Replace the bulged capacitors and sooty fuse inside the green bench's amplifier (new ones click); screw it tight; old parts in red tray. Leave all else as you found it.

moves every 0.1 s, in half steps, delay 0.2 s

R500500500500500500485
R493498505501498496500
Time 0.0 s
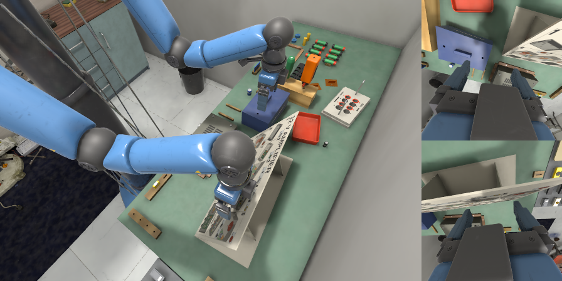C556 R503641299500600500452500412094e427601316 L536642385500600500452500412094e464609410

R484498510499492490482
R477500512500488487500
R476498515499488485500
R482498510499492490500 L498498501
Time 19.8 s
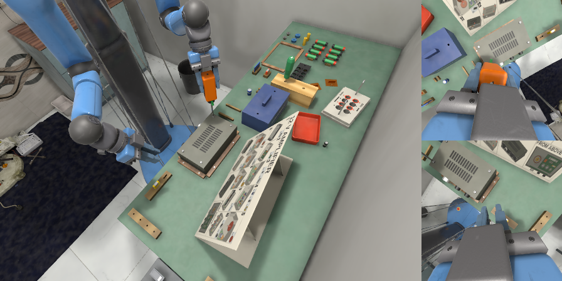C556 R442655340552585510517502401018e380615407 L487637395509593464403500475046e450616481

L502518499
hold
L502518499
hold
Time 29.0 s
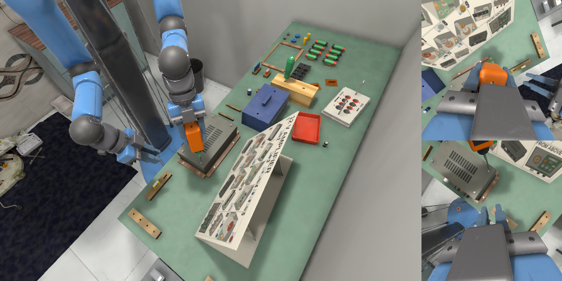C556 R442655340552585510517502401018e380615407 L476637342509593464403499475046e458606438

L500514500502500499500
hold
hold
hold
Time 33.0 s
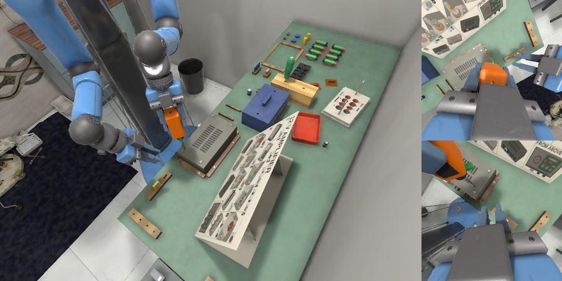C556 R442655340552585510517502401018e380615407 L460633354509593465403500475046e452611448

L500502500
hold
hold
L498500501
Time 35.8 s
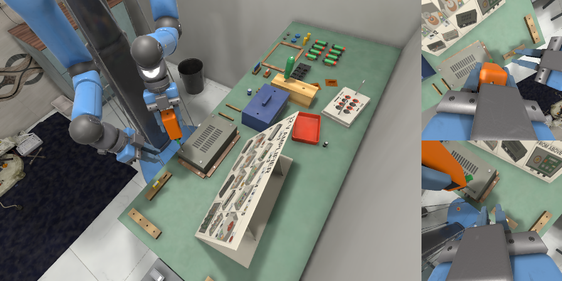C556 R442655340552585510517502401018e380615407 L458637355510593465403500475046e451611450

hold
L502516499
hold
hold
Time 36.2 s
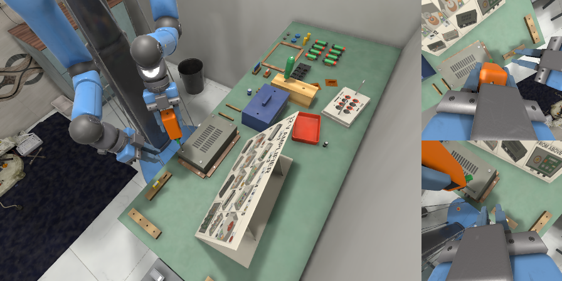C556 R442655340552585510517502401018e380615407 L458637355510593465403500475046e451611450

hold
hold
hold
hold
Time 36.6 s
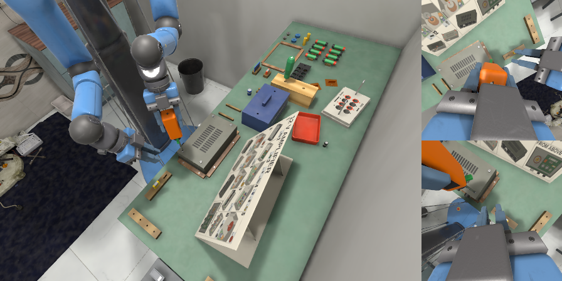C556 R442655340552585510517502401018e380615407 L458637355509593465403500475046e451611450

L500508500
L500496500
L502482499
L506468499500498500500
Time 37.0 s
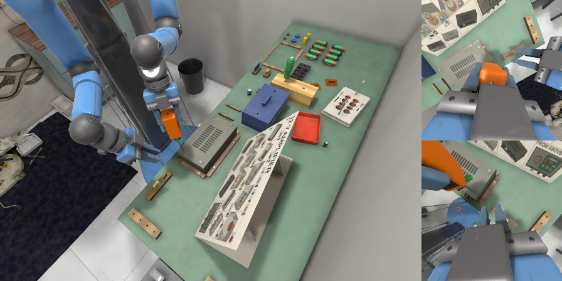C556 R442655340552585510517502401018e380615407 L458637355509593465403500475046e451611450

L526460502499490498500
L552458505496480497500
L574458505495470496500
L588458504497464495500
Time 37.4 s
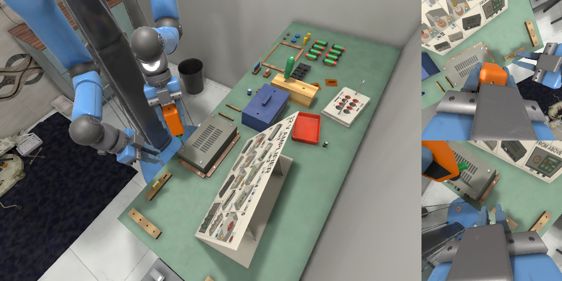C556 R442655340552585510517502401018e380615407 L462630355512593465405500470046e451611448

L588458504495464496500
R501502502 L582462507495464496500
R509502509499500503500 L580464511495464496500
R523504518499500507500 L577466514495464496500
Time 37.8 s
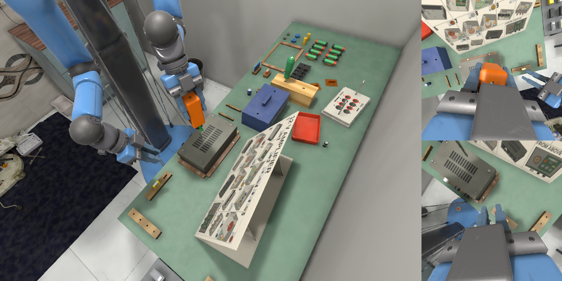C556 R442655340552585510517502401018e380615407 L481622356523591466416502446046e455609444

R543510532499502512500 L574468516494464496500
R561514545498504514500 L570472518494464496500
R572516553498504517500 L569474521495464498500
R578516555497502520500 L567476522495464498500
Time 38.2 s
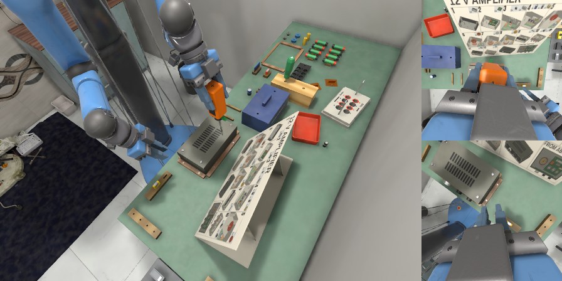C556 R449657345546588509516502401018e379615406 L497615359534589471434501425046e460607441

R580516555497502520500 L564480523495462498500
R580516555498504519500 L563484526496462500500
R578518556498504519500 L560486530496464500500
R579518558497504520500 L558488533496464500500
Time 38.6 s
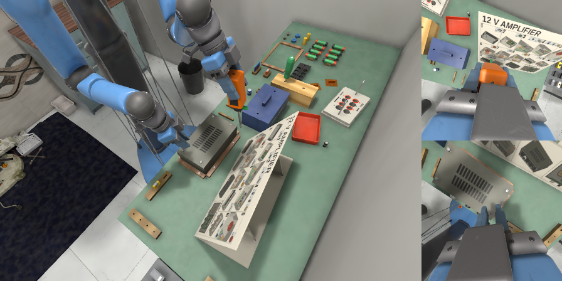C556 R466661357533594506513502401018e379616398 L512610364542588478457498410046e464605438

R578518559497504520500 L557492536496464500500
R577518557498502517500 L557496541495464503500
R578518555498502517500 L556500543495464503500
R576518556498504519500 L555502546496464502500
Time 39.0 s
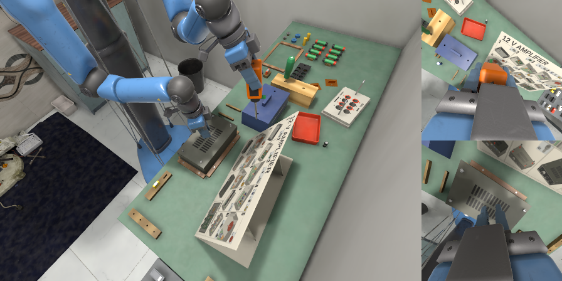C556 R484665369519598503510501400018e394616390 L525609371546588488484495401046e469604437

R573520555498502519500 L556506548496464502500
R566518549498502517500 L556508552497464504500
R548512536498502510500 L556512557497464504500
R529508521500502504500 L558516560497464504500
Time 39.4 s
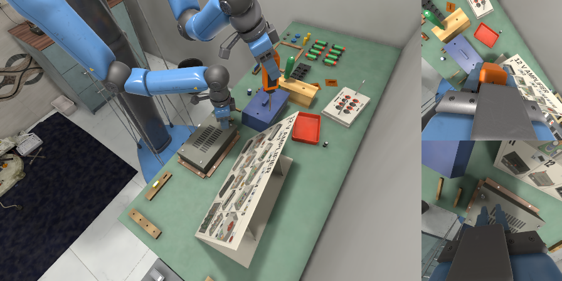C556 R500670381504600501508500400018e415612389 L538610381546589498512492401046e475603439

R512504510499500503500 L560520564499464503500
L561522566500464504500
R498500501 L562526569500466504500
L566528572500466504500
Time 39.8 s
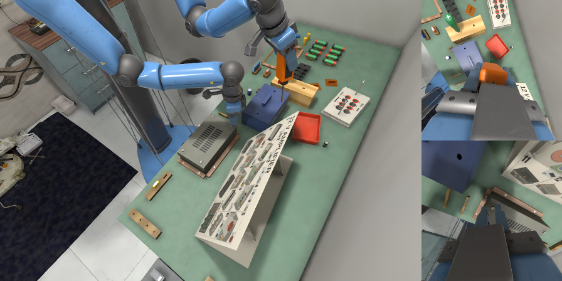C556 R506672385500600499507499400018e426607390 L551615395542590509539491408046e481602442

L569532573501468506500
L569534573501470506500
L569534573501472506500
L568534571503472505500
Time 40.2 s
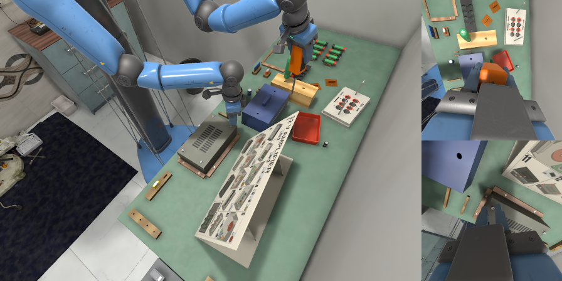C556 R506672385500600499507499400018e426607391 L566622411534592520561494421046e489600446

L564532568502474504500
L559528562502478504500
L543520545502484504500
L527510527501492502500
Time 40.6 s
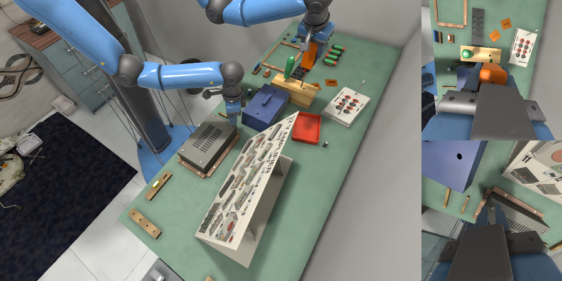C556 R506672385500600499507499400018e426607391 L581630426525593527576498435046e499596450

L510504511500496500500
L501498502
hold
hold
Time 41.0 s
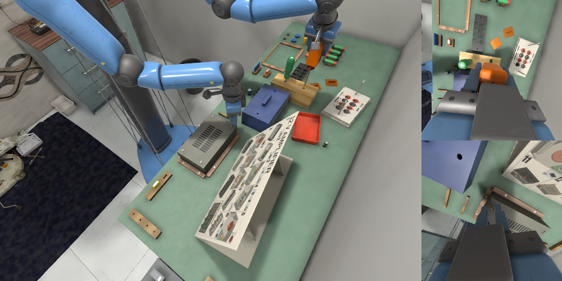C556 R506672385500600499507499400018e426607391 L587633432522593529580500440046e504593451

hold
hold
hold
L500506500
L499516503
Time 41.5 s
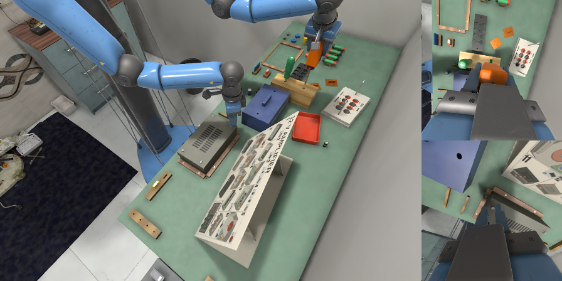C556 R506672385500600499507499400018e426607391 L587633432522593529580500440046e504593451

L499518503
L498516501
L500514500
L500512500
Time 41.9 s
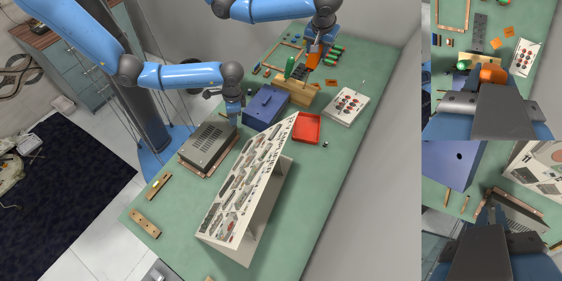C556 R506672385500600499507499400018e426607391 L587636432522593529580500440046e504593452

L498506501
L497500499
hold
hold
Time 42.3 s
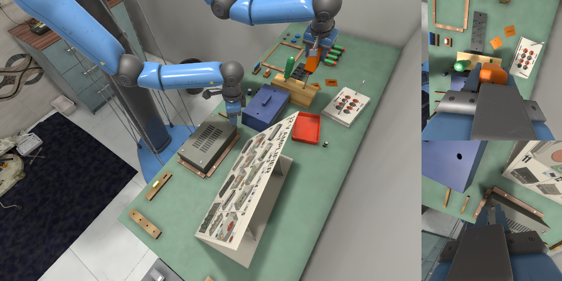C556 R506672385500600499507499400018e426607391 L587640432522593529580500440046e503594452

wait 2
L500508500
L500520500
L498532501
L498538501
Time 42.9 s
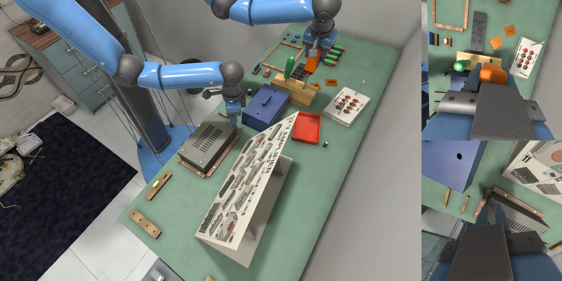C556 R506672385500600499507499400018e426607391 L587640432522593529580500440046e503594452

L498538501
L497534499
L497526499
L499516498
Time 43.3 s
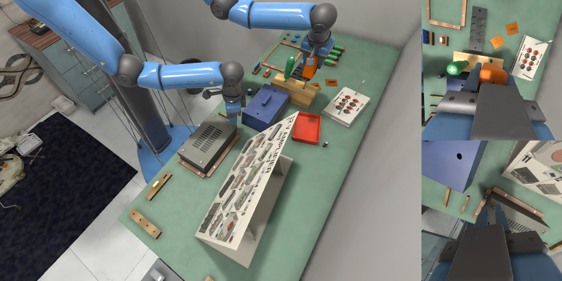C556 R506672385500600499507499400018e426607391 L587649432522593529580500440046e503594452

L500506500
hold
L498498501
hold
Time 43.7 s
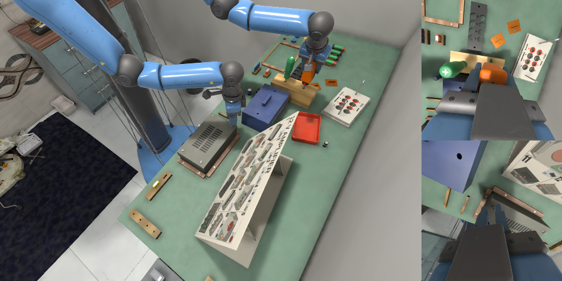C556 R506672385500600499507499400018e426607391 L587653432522593529580500440046e503594452

L498500501500500500516
hold
hold
hold
hold
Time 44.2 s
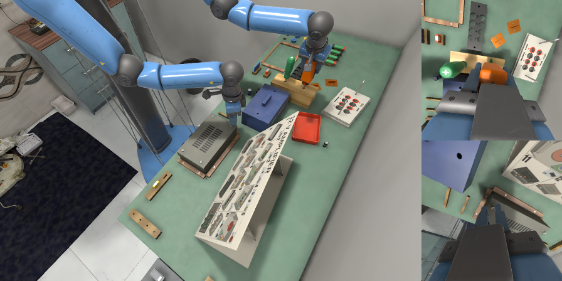C556 R506672385500600499507499400018e426607391 L587653432522593529580500440046e503594452

hold
hold
hold
L500486500
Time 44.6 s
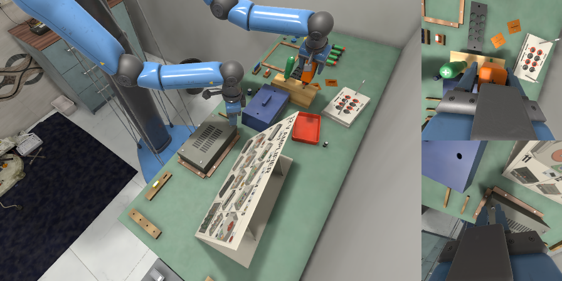C556 R506672385500600499507499400018e426607391 L587654432522593529580500440062e503594452

L500472500
L500454500
L500438500
L500430500
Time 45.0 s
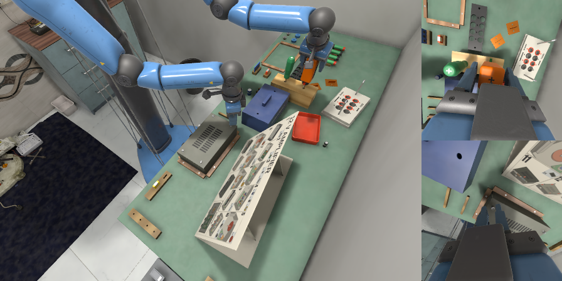C556 R506672385500600499507499400018e426607391 L587650432522593529580500440062e503594452

L500432500
L500448500
L498466501
L498484501
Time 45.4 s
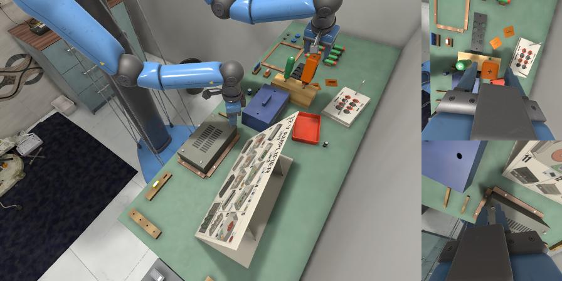C556 R506672385500600499507499400018e426607391 L587635432522593529580499440062e504593452

L500494500
hold
hold
R499506498
R499514498503500501500
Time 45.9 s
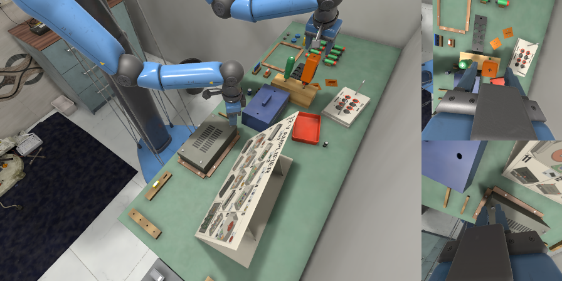C556 R506672385500600499507499400018e426607391 L587632432522593529580500440062e504593451

R501520497
R501520497
R500516500
R500512500
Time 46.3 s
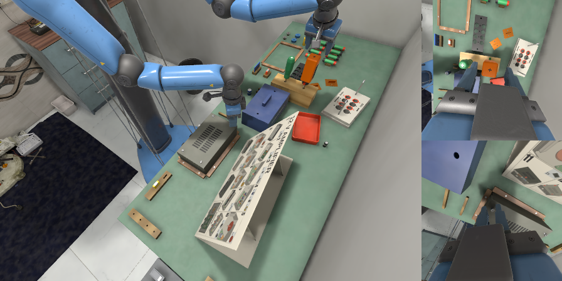C556 R506674385500600501507501400018e427607390 L587632432522593529580500440062e504593451

R498506501
R498502501
R500500500500500500481
hold
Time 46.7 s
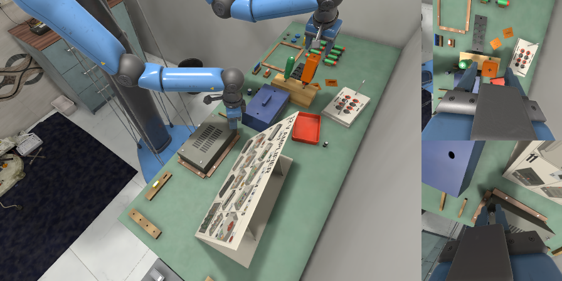C556 R506677385500600501507501400018e427607390 L587632432522593529580500440062e504593451

hold
hold
hold
hold
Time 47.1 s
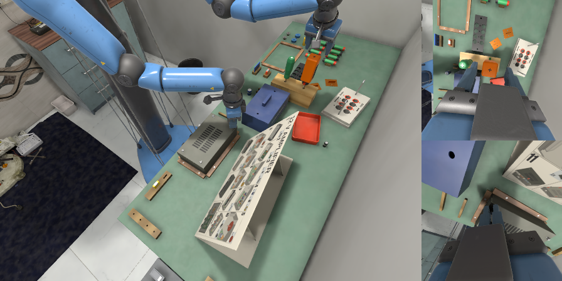C556 R506677385500600501507501400008e427607390 L587632432522593529580500440062e504593451

hold
R500494500
R500490500
hold
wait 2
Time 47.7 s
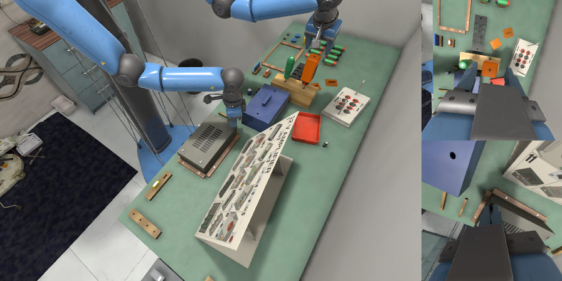C556 R506676385500600501507501400007e427607390 L587632432522593529580500440062e504593451

R498486501 L501498497500508500500
R497474499 L505496493501516502495
R489462488 L507494487501526502500
R478458471 L507492483501532502491
